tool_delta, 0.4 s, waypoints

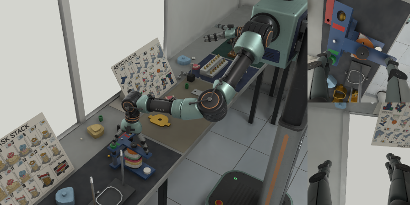R 329 884 1871, -82 25 52, -51 12 -85, 126, tips 0 -75 146, 12 74 147, -12 74 147. L -98 1069 1144, -7 100 2, 94 7 -34, 126, tips 0 74 146, 12 -74 147, -12 -73 147. Base. Camera 2019, 0 59 81, 100 0 0

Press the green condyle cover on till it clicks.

R500500500 L501499479500501500498t500500500i500500500m500507503 B500501500
